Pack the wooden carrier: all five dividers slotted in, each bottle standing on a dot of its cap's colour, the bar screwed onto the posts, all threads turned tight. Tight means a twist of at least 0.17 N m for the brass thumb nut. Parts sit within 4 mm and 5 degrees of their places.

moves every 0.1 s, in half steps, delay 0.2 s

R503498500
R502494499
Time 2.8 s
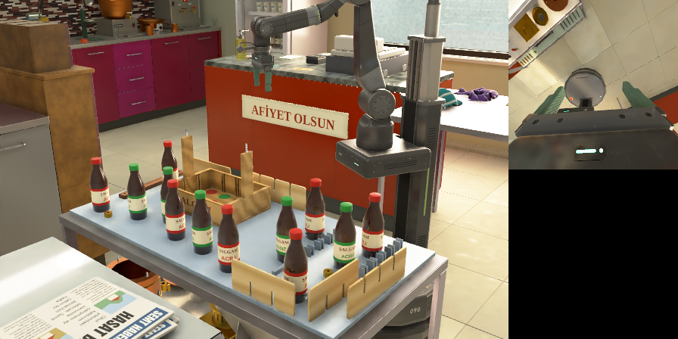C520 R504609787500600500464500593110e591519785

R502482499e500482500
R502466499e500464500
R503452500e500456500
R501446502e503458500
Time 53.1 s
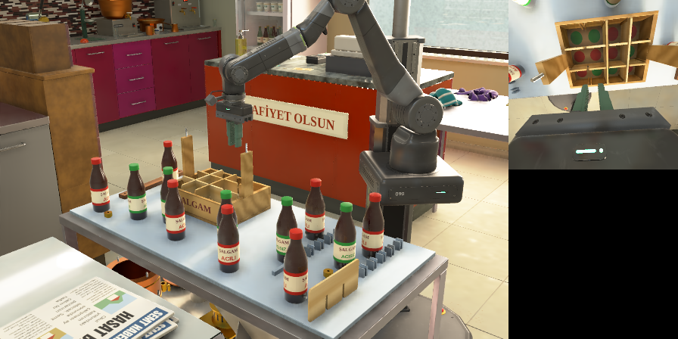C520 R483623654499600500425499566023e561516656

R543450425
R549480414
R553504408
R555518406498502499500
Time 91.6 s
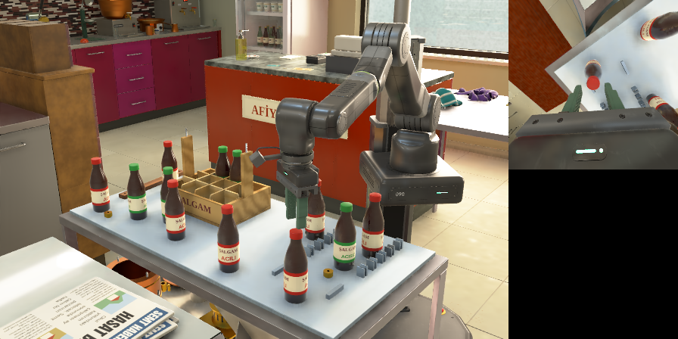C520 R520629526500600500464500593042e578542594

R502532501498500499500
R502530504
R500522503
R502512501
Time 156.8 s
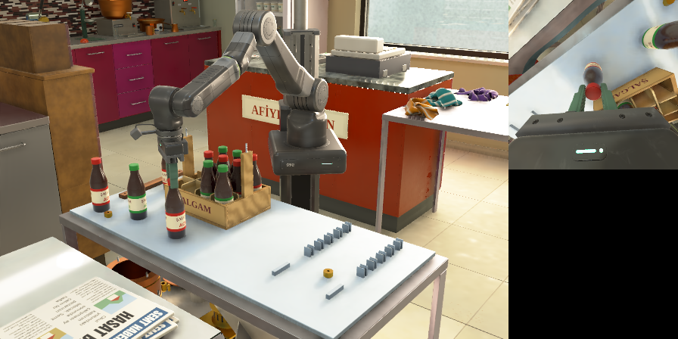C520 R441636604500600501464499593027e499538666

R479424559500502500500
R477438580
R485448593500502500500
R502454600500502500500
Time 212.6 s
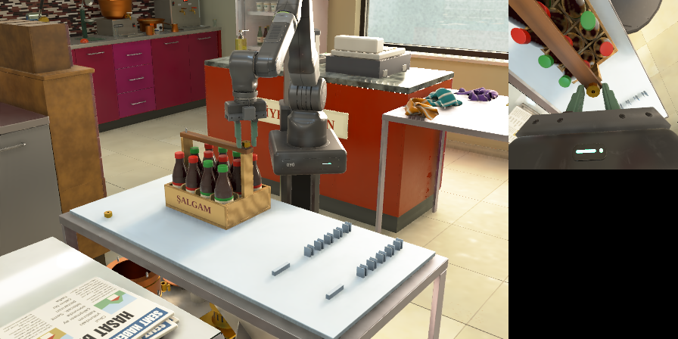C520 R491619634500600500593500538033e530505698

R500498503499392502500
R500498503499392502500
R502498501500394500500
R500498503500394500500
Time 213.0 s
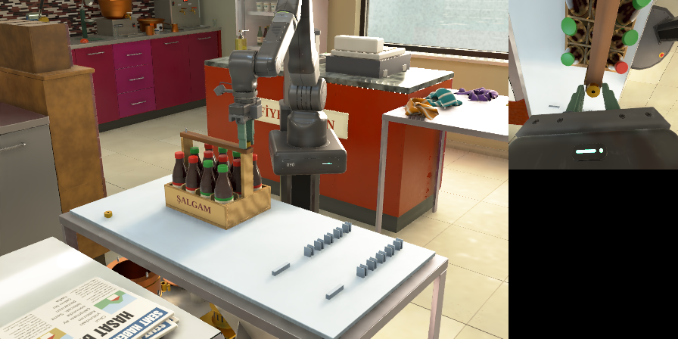C520 R491619634500600500536500593033e530505698

R500498503500394500500
R502498504500394500500
R502498501500394500500
R502498501500394500500
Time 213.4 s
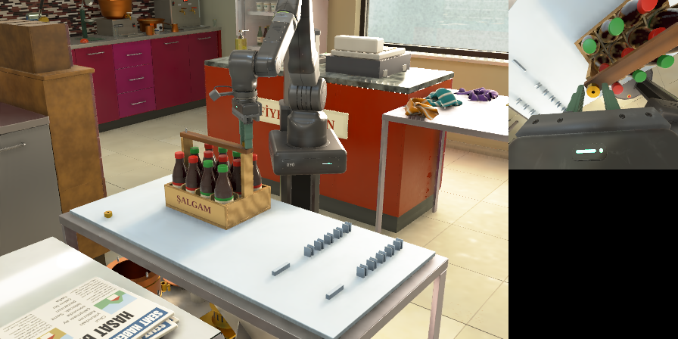C520 R491619634501600500458500591033e530505698

R502498501500394500500
R502498501500392500500
R500498503500392500500
R500498503499394502500
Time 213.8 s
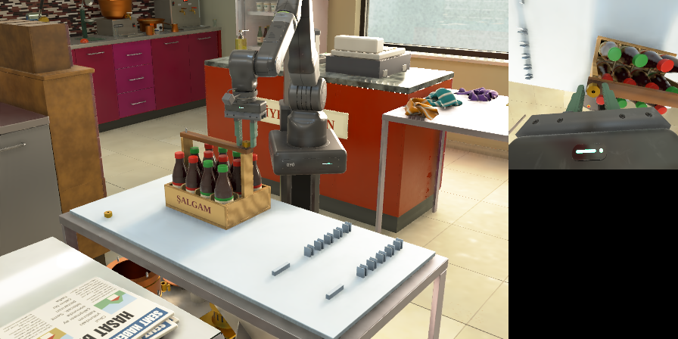C520 R491619634501600501405500532033e530505698

R500498503499394502500
R502498501500394500500
R502498501500394500500
R502498501500394500500
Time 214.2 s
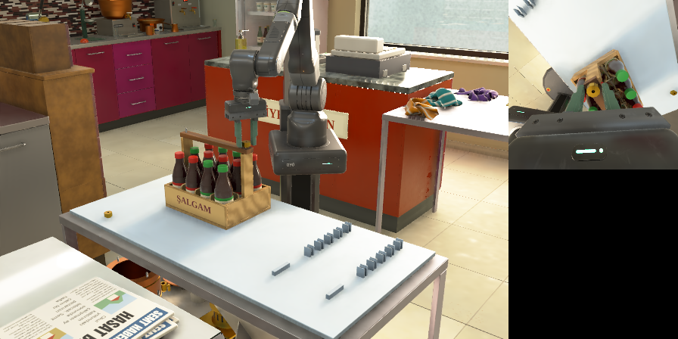C520 R491618634500600500411500454033e530505698

R502498504500394500500
R500498503500394500500
R500498503500394500500
R502498501500392500500
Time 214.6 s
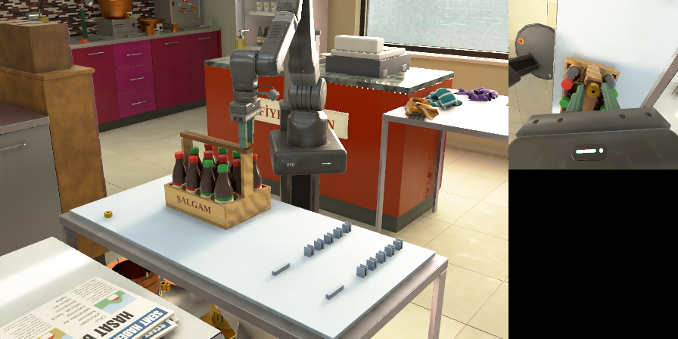C520 R491618634500600500472500404033e530505698

R502498501500392500500
R502498501498400499485
R500500503498434499500
R500500503499472502500
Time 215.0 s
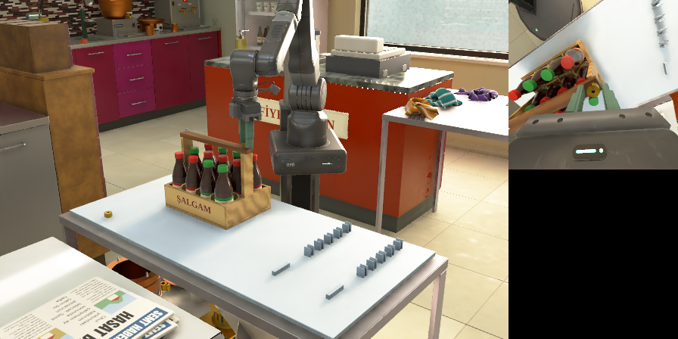C520 R491618634500600500551500414033e530505699

R502498501500492500500
R502498501500498500500
hold
R500498503500500500494
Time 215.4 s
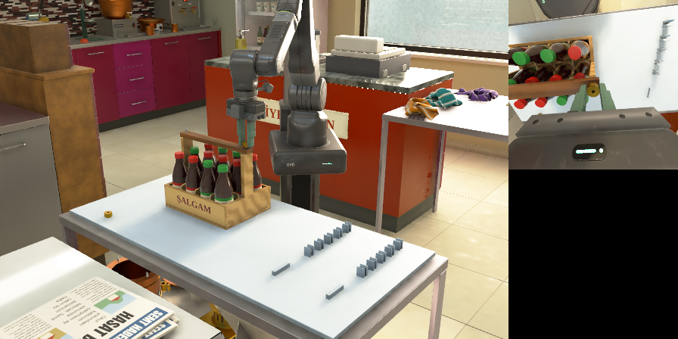C520 R491618634500600500575500434023e530505699

hold
hold
R500498503500546500500
R500498503500590500500
R500498503500604500500
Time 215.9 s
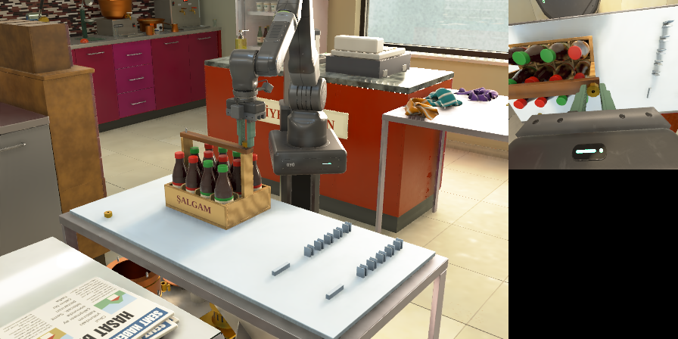C520 R491618634500600500572500431023e530505699

R502498504500606500500
R502498504500608500500
R502498504500606500500
R502498504500606500500
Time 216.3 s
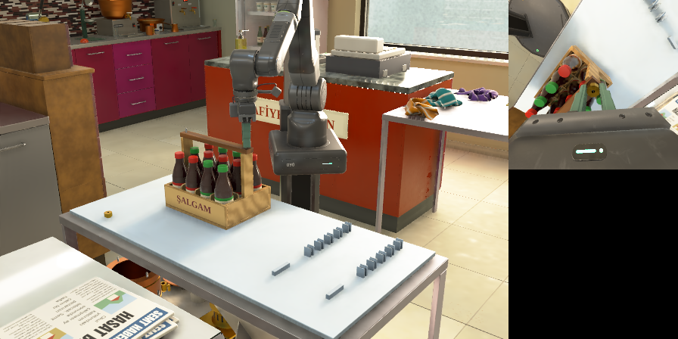C520 R491618634500600500501500400023e530505699

R502498504500606500500
R502498504500606500500
R502498504500608500500
R502498504500608500500
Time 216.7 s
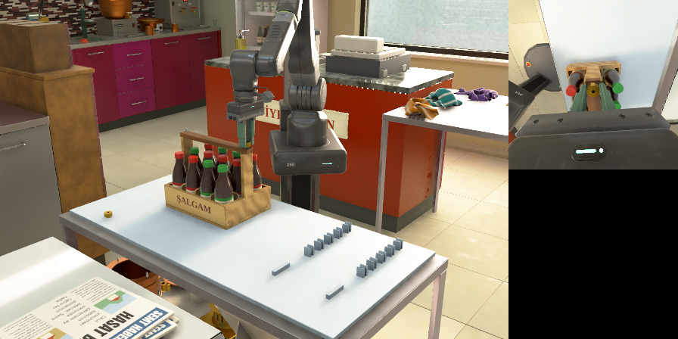C520 R491618634500600500429500430023e530505699

R502498504500606500500
R502498504500606500500
R502496504500606500500
R502496504500606500500
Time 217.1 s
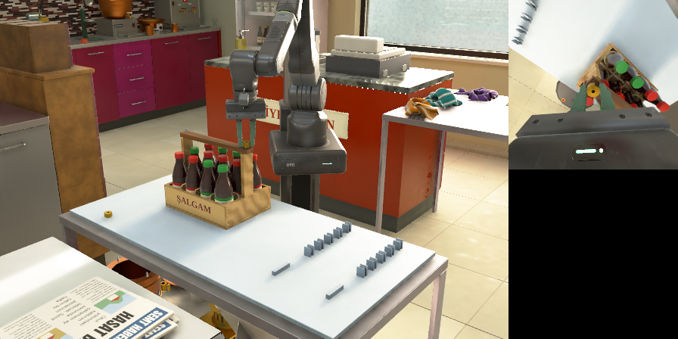C520 R491618634500600500400500504023e530505698

R502496504500606500500
R502496504500608500500
R502496504500608500500
R503496502500606500500
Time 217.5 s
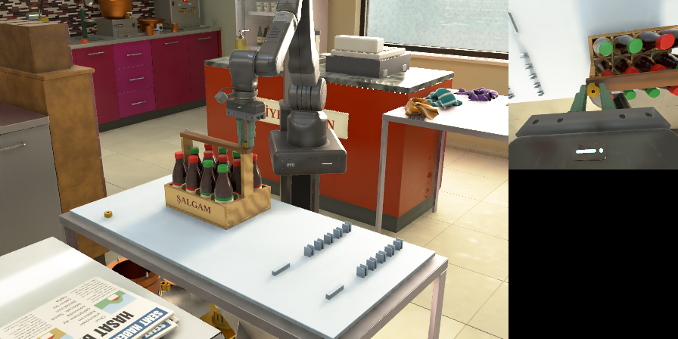C520 R491618634500600500434500575023e530505698

R503496502500606500500
R503496502500606500500
R503496502500606500500
R503496502500606500500
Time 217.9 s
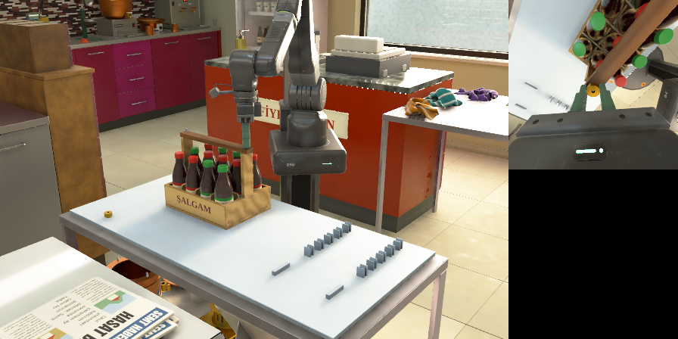C520 R491618634500600500508500600023e530505698

R503496502500606500500
R503496502500608500500
R503496502500608500500
R503496502500606500500
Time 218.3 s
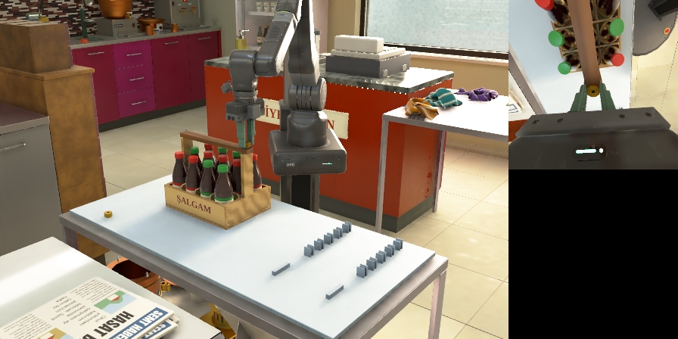C520 R491618634500600500578500563023e530505698

R503496502500600500510
R503496502500566500500
R503496502500522500500
R503496502500464500500
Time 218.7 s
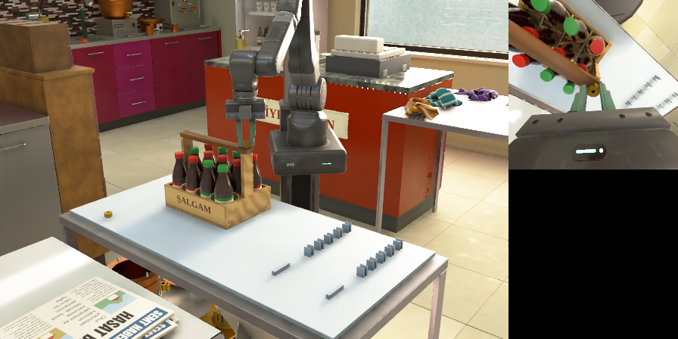C520 R491618634500600500600500493023e530505699

R500498503500416500500
R500500503500396500500
R502500501500394500500
R502500501500394500500
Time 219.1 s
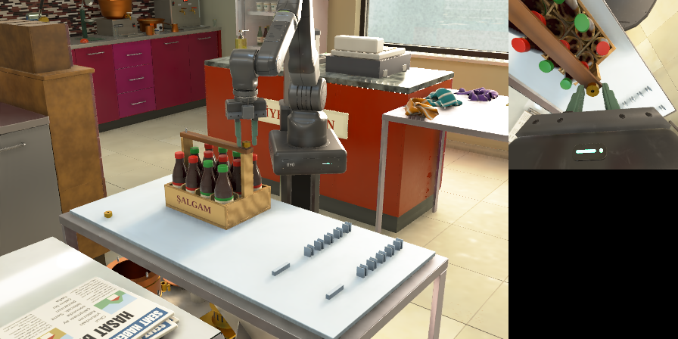C520 R491618634500600500596500529033e530505699

R500498503500394500500
R500498503498394499500
R502498501498394499500
R502498501500394500500
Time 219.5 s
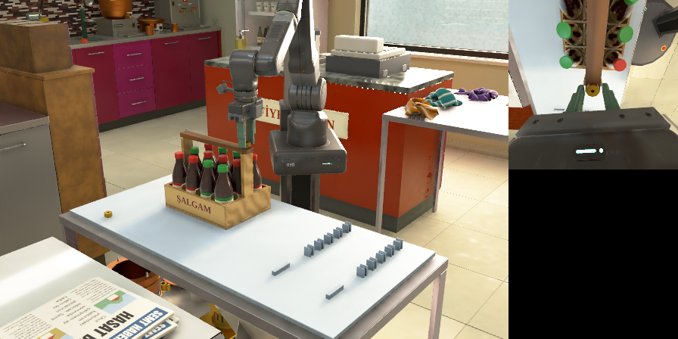C520 R491618634500600500546500589033e530505699

R502500501502392501500
R500500503500392500500
R500498503500394500500
R500498503500394500500
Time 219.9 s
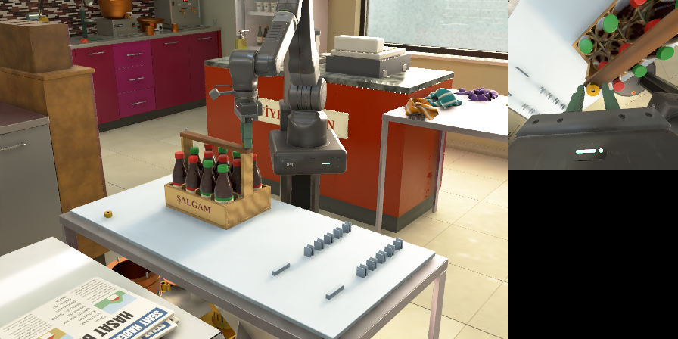C520 R492618634500600501467500594033e530505698

R502498501500394500500
R502500501500394500500
R502500501500394500500
R502498501500394500500
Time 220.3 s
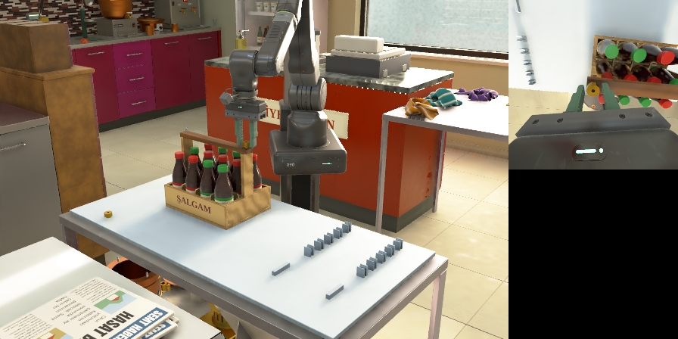C520 R491618634500600501409500542033e530505698

R500498503500394500500
R500498503498394499500
R502498501498394499500
R502498501500394500500
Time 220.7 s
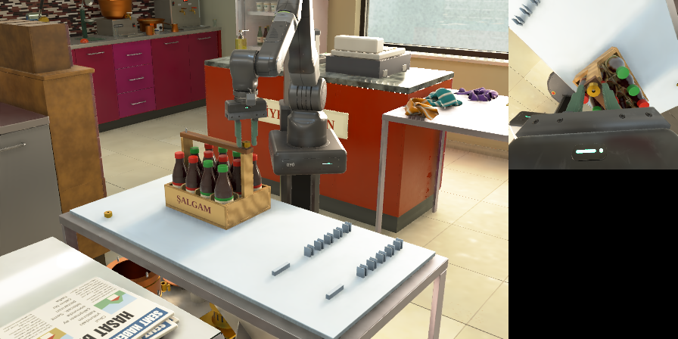C520 R491618634500600501407500463033e530505698

R502500501499392502500
R500500503499392502500
R500498503500394500500
R502498501500394500500
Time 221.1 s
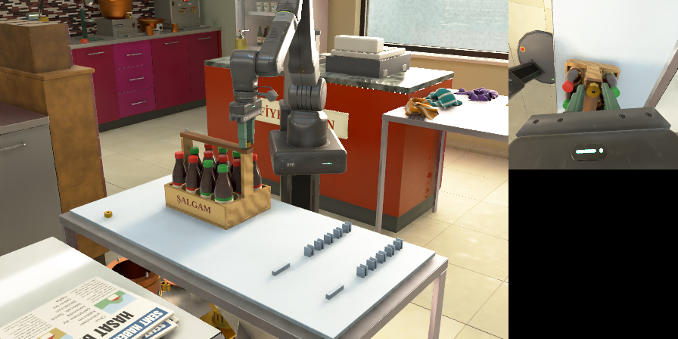C520 R491619634500600500463500407033e530505698

R502500501500394500500
R500500503500394500500
R500498503500400500485
R502498501500434500500
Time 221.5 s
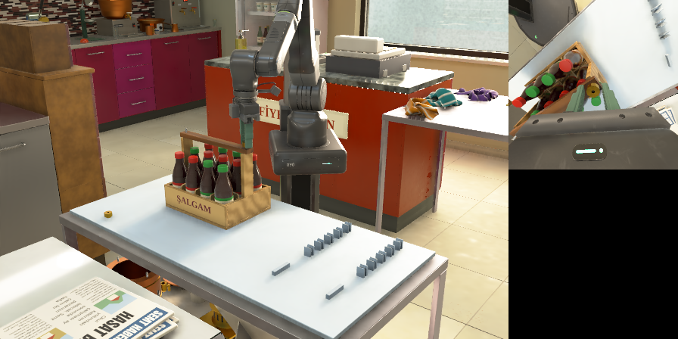C520 R491619634500600500541500409033e530505698

R502498501500472500500
R502500501500492500500
hold
R502500501500500500494
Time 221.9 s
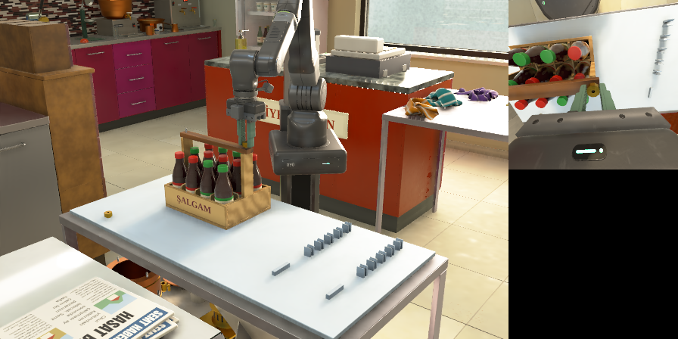C520 R491618634500600500574500433023e530505698

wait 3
R500500503500544500500
R500500503500590500500
R500500503500606500500
R500500503500606500500
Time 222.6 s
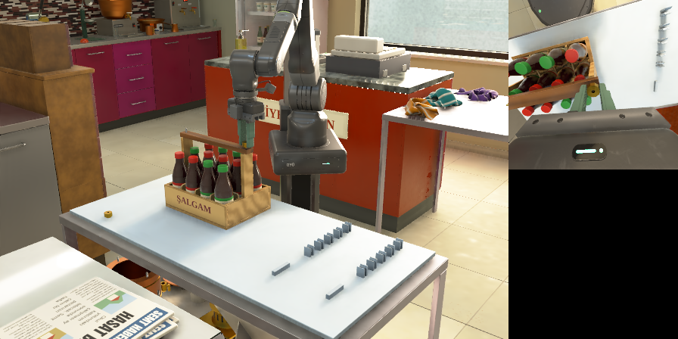C520 R491618634500600500557500418023e530505698

R502500504500606500500
R502500504500606500500
R502500504500606500500
R502498504500606500500
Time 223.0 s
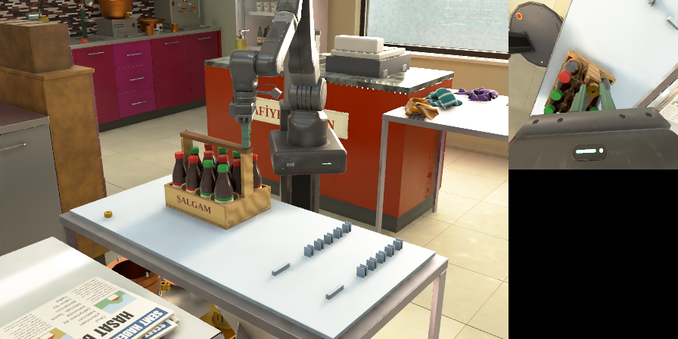C520 R491618634500600500481500402023e530505698

R502498504500606500500
R502498504500606500500
R502498504500606500500
R502498504500606500500
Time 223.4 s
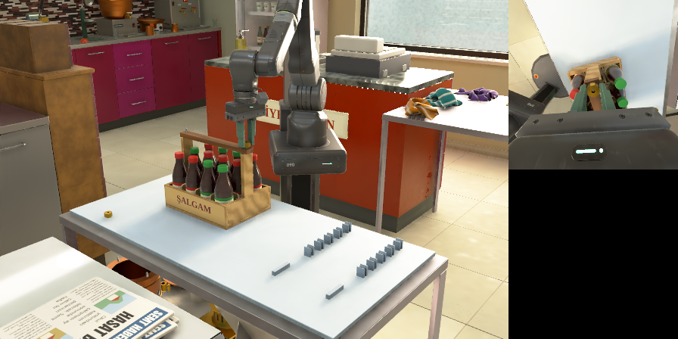C520 R491618634500600500416500446023e530505698

R502498504500606500500
R502498504500606500500
R502498504500608500500
R502498504500608500500
